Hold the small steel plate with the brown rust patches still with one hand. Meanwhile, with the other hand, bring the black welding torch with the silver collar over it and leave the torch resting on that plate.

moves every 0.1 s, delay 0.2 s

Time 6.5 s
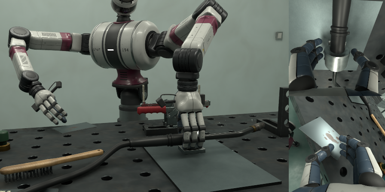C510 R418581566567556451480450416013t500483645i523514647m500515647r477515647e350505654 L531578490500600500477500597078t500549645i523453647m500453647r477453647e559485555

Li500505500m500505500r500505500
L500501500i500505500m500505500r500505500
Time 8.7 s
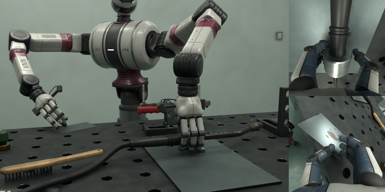C510 R419585566567556451481450416011t500486644i523514647m500515647r477515647e350508654 L532582490499600500477500597069t500553645i523484647m500466646r477466646e559486554

Lt500488500i500505498m500504500r500504500
Rt500492503 Lt500475498i500510495m500510498r500510498
R500504500t500491503 Lt500465494i500517493m500517497r500517497
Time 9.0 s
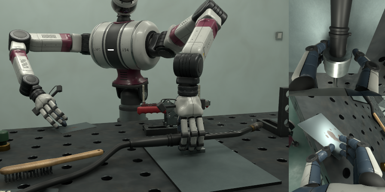C510 R419585566567556451481450416011t500485644i523514647m500515647r477515647e350508654 L532582490499600500477500597069t500553645i523486647m500466646r477466646e559486554

Lt500467492i500517492m500517496r500517496
Rt500491503 Lt500467490i500522492m500522495r500522495
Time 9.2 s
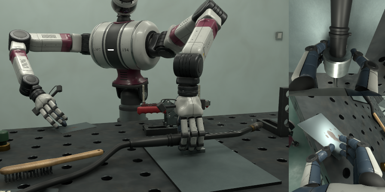C510 R419585566567556451481450416011t500485645i523514647m500515647r477515647e350508654 L532582490499600500477500597058t500544645i523487647m500468646r477468646e559486554

Rt500490503 Li500522492m500523495r500522495
hold
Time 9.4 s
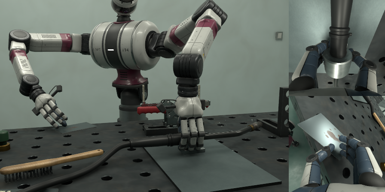C510 R419585566567556451480450416012t500485645i523514647m500515647r477515647e350508654 L532582490500600500477500597051t500538644i523489646m500470646r477470646e559486554

L499497499r500522494
Rt500490502
